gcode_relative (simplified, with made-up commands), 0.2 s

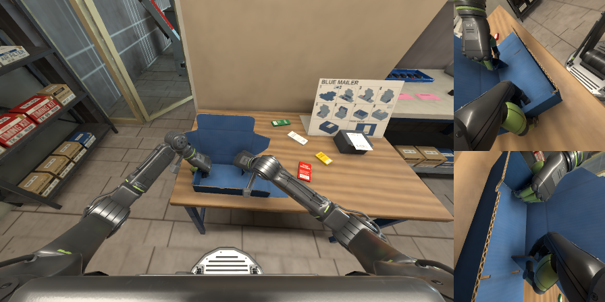R 487 -81 40, 36 -25 -90, 58 82 0, 0, tips 17 37 105, 20 50 108, 6 45 62, -11 43 56, -22 42 51. L 458 120 19, 1 21 -98, 5 98 21, 9, tips 16 -27 124, 16 -58 124, 7 -43 71, -10 -41 63, -22 -40 57. Base. Head 0 50. Camera 100 0 623, 64 0 -77, 0 -100 0

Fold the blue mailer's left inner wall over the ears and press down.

T2 G91 G1 X0.0 Y0.0 Z0.0 A0.0 B0.0 C0.0 S0.0
T2 M100 (index) 0.1 0.9 -0.6
T2 M100 (middle) 0.0 0.1 -1.9
T2 M100 (ring) 0.0 -0.3 -1.1
T2 M100 (little) 0.2 0.0 -0.9
